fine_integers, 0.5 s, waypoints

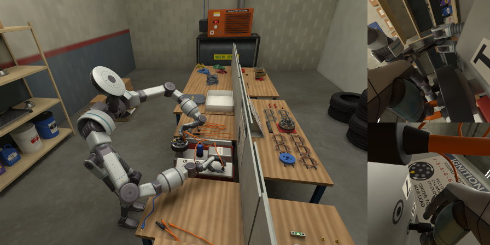R 916 -58 88, 87 4 -49, 30 75 59, 29, tips 22 33 153, 34 83 155, 9 82 154. L 582 204 164, -4 -98 -17, 98 0 -18, 4, tips 18 -47 152, 37 -69 155, 8 -73 157. Base. Camera 875 -1160 1148, -18 84 -52, 98 18 -4
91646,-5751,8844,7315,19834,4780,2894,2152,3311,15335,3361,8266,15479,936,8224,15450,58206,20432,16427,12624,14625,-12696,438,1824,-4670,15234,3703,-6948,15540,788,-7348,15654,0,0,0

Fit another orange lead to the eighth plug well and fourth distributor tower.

91876,-5925,8614,5586,20228,3956,2870,2206,3275,15337,3363,8249,15478,932,8271,15456,58335,20456,16239,12620,14607,-12633,0,2875,-9343,12619,2771,-4329,14231,681,-4418,13998,-2,6,4
